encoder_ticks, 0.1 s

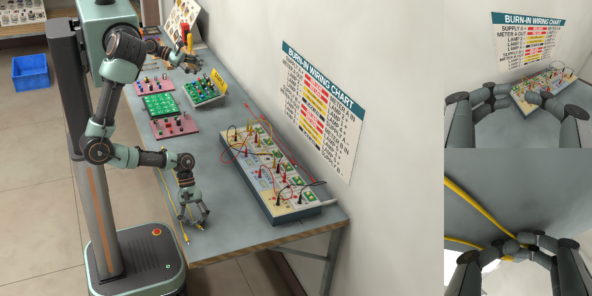R joints -33 11 101 -27 -74 43, 209 -431 5, 0 -58 -81, 88 -38 27, 0, tips 0 -6 127, 12 7 128, -12 0 127. L joints -32 21 139 48 -38 60, 422 147 323, 77 -54 -33, -57 -82 0, 18, tips 0 18 130, 12 -17 130, -12 -17 130. Torso joints 870. Base. Camera -94 -1556 1197, 27 76 -59, 94 -34 0
1677,2175,3201,1737,1205,2535,0,0,-6,127,12,7,128,-12,0,127,1686,2288,3626,2594,1612,2726,18,0,18,130,12,-17,130,-12,-17,130,870,0,0,2048

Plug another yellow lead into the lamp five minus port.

1664,2182,3237,1744,1181,2528,0,0,6,118,12,-6,122,-12,-8,122,1686,2288,3627,2593,1612,2727,19,0,19,129,12,-17,131,-12,-17,131,870,0,0,2048
